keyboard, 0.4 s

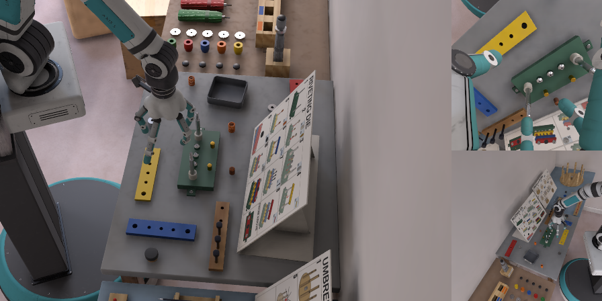R -155 1181 998, 0 100 0, 100 0 -8, 95, tips 0 -61 147, 113 -37 129, 32 44 147, -30 42 147, -112 -37 129. Base. Camera 1346, 0 79 62, 100 0 0

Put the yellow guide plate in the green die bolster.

> a23 f9 s9 x30 thumb 0 11 -1 middle -8 -11 -10 ring 6 -9 -8
